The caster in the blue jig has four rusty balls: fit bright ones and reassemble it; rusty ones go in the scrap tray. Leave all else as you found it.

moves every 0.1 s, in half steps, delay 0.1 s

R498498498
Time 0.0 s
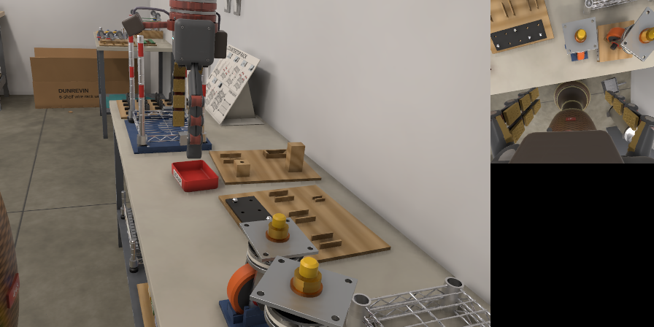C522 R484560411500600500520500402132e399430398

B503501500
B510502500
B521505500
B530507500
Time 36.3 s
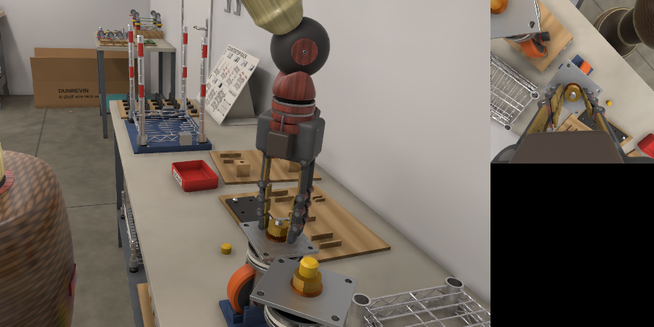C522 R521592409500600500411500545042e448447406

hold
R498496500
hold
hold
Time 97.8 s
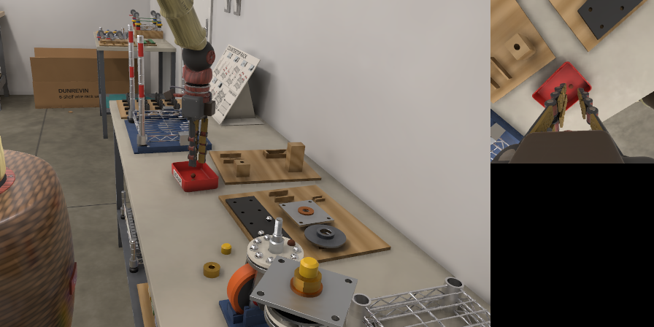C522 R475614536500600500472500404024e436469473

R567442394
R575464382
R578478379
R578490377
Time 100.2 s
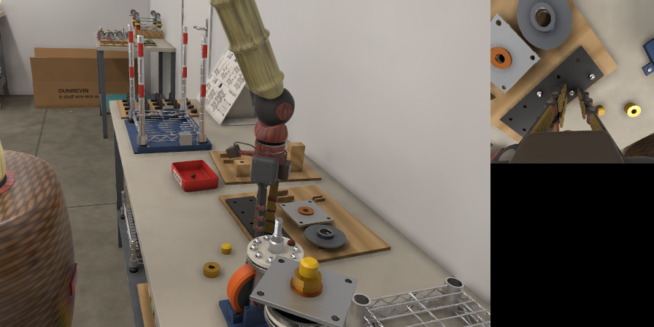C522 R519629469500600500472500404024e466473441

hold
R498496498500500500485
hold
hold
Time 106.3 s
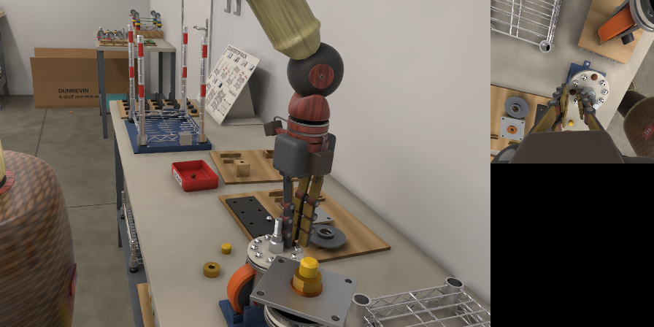C522 R528600415500600500422500437018e458453409

hold
hold
R498500498500500500492
hold
hold
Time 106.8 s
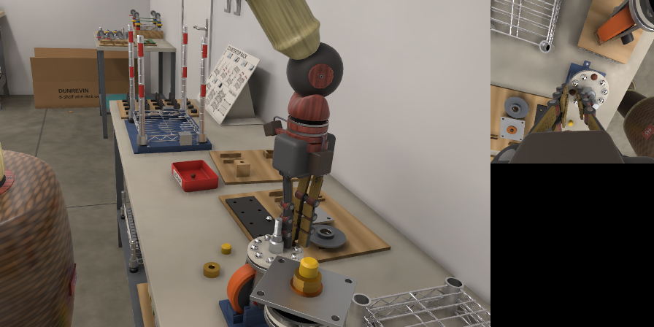C522 R528600415500600500422500437018e458453409

hold
hold
hold
R498500500502500500497
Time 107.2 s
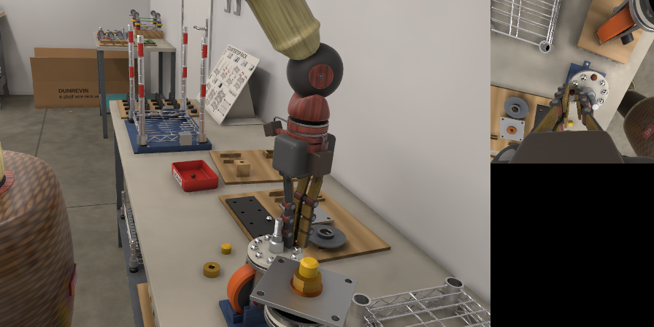C522 R528601415500600500422500437012e458453409

hold
R498500500500500500500
hold
hold
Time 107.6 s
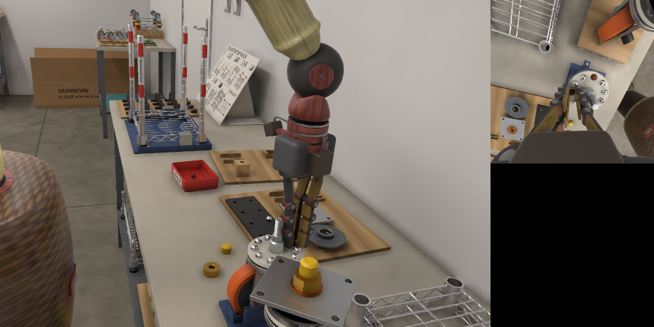C522 R528601415500600500422500438011e458454408

R498488498
R498474498
R498450500
R496432500
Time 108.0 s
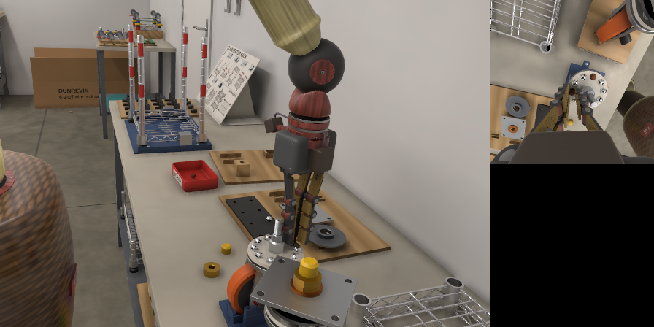C522 R528598415500600500422500437011e457453408

R498416500
R496414502
R491426521
R479444545
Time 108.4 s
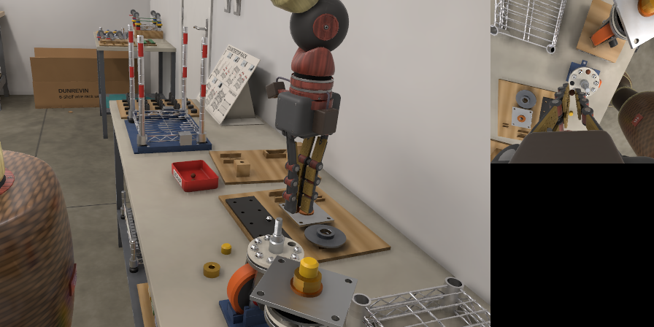C522 R528582415500600500422500438011e449445408

R465466582
R453480611
R444494629
R443496635
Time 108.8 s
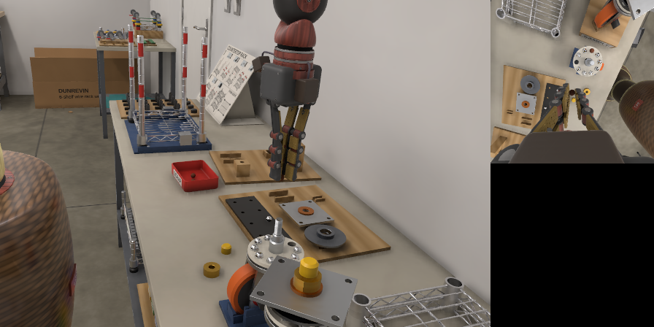C522 R520576433500600499422500437011e441441413

R442498635
R442496635
R442496633
R442498633
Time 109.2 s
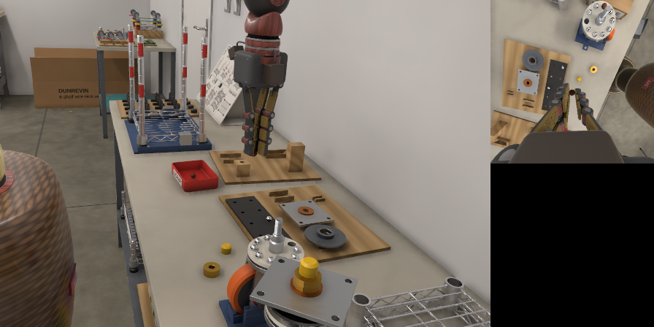C522 R510576457500600499422499438011e436440423

R442500633
R442502635
R444506635
R444510635
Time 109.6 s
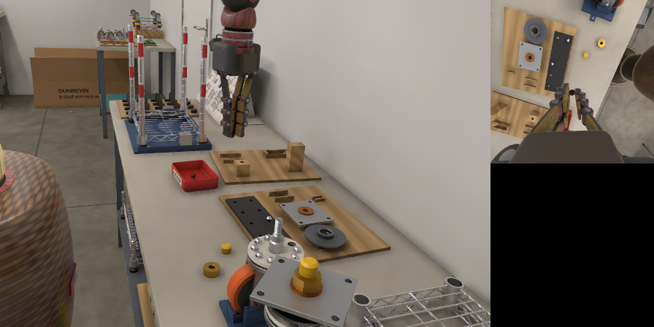C522 R497577487500600499422499437011e433442435

R444516633
R444522631
R444532629
R444542629
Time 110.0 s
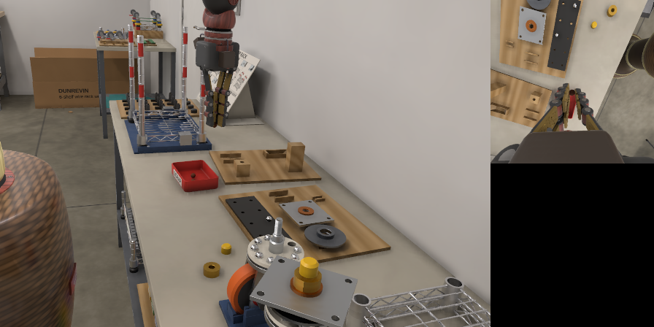C522 R486581514500600499422499437011e432447449

R446554625
R451566617
R455586603
R460602588
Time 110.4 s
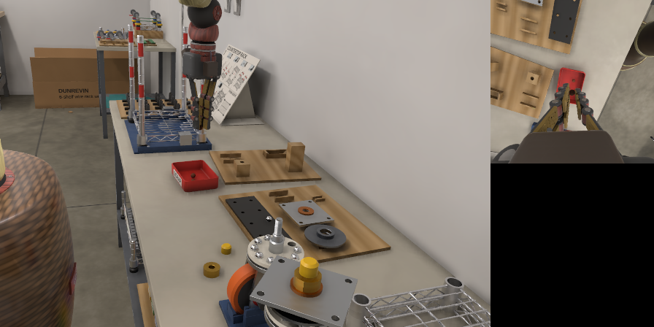C522 R476592539500600499422499437011e432458466

R470616564
R481618543
R491608519
R496588506
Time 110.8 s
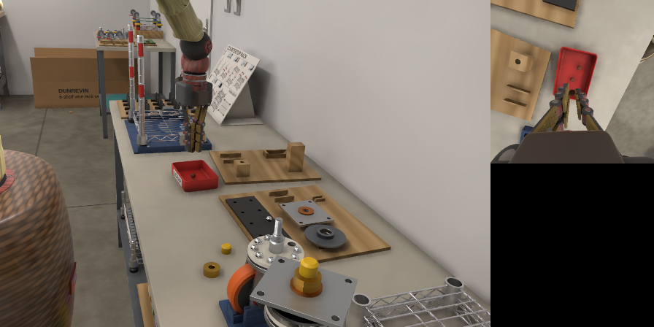C522 R470615552500600499422499437011e433474481

R500564498
R500546496
R500524496
R498508498
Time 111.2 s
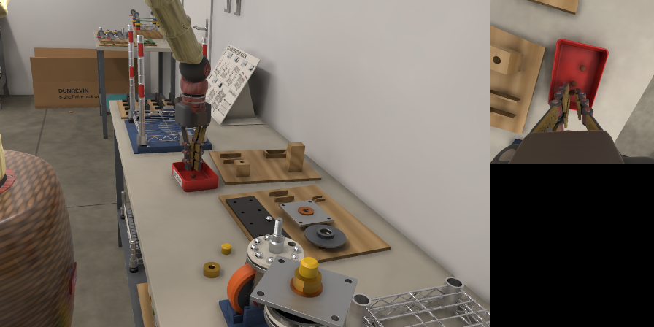C522 R470628552500600500422500437011e436484486

hold
hold
hold
R500496498500500500512
hold
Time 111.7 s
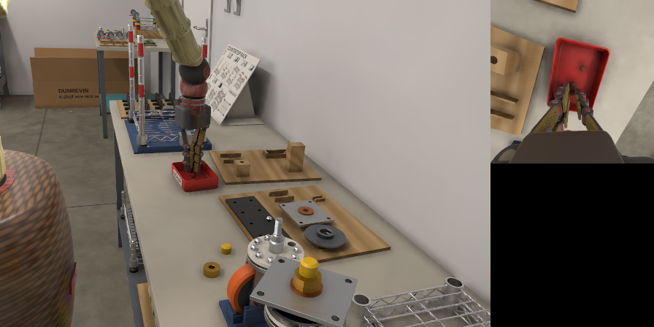C522 R470629552500600500422500437011e436485486

hold
hold
hold
hold
hold
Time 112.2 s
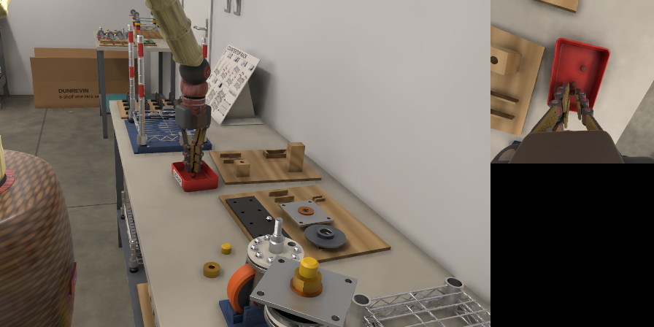C522 R470629552500600500422500437011e436485486

hold
hold
hold
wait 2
R498490496
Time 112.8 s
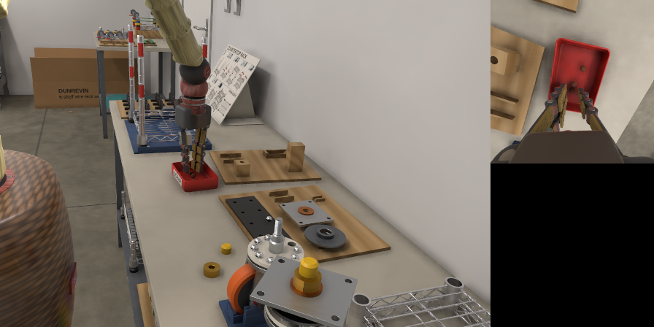C522 R470629552500600500422500437024e436485486

R498478496
R500456496
R502432492
R512418473
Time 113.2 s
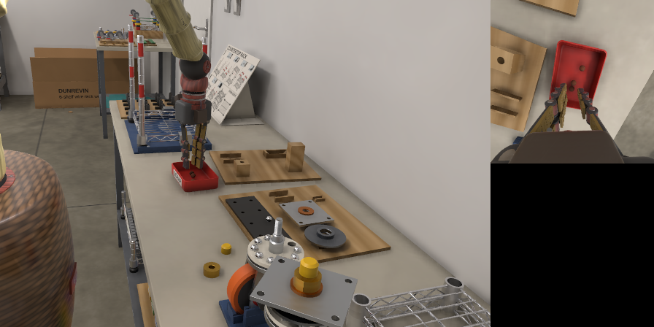C522 R471624552500600500422500437024e435482485

R527418446
R543432415
R555448393
R561466384
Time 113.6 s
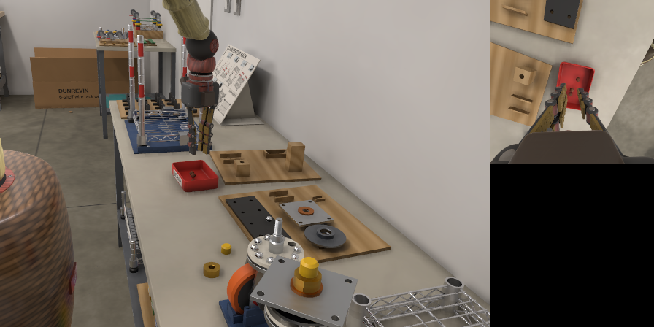C522 R477609540500600501422500437024e436470475

R564478380
R564490378
R564494378
R566496378
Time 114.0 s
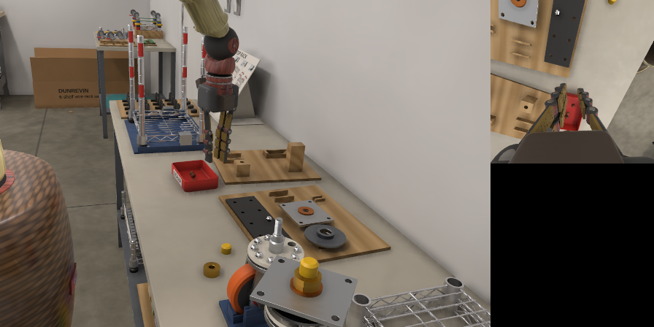C522 R490606516499600501422500438024e441462461

R566498376
R566498376
R566500378
R566504378
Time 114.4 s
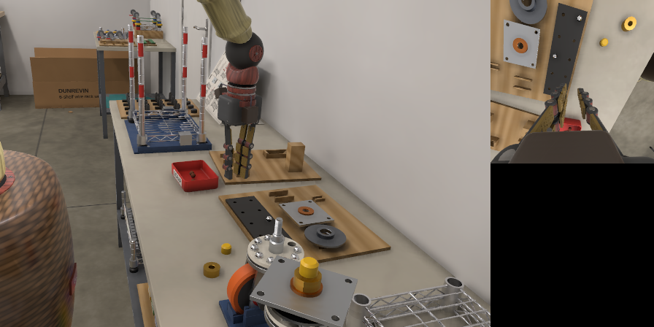C522 R504606492499600501422500437024e448459449

R566510378
R563522382
R559536389
R550548407
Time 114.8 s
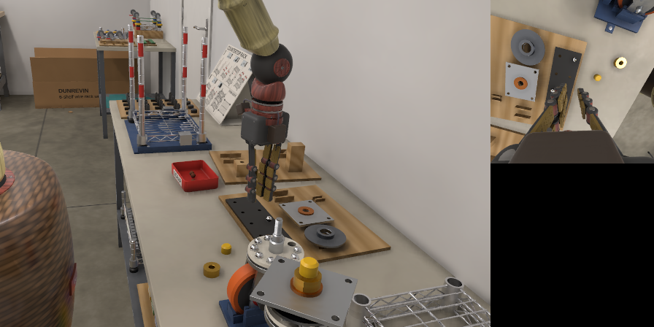C522 R517609468499600501422500438024e455459437

R538556432
R521556457
R509546479
R502528492
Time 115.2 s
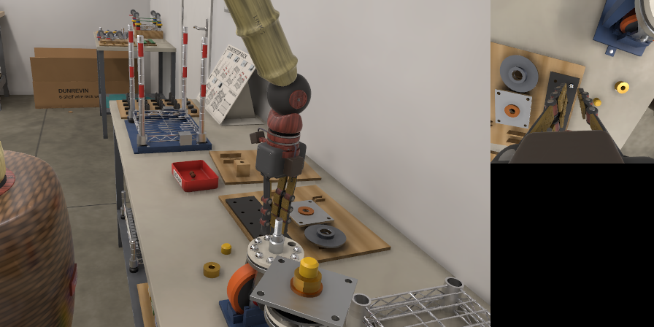C522 R524620456499600500422499438024e464466432

R500514498
R498502498500500498500
hold
hold
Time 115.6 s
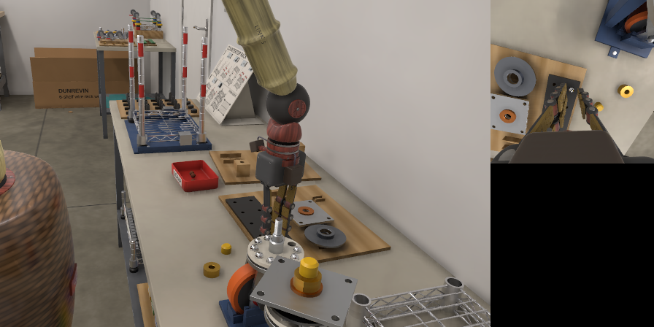C522 R524623455500600500422500437024e466469432

hold
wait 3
R500498500
hold
hold
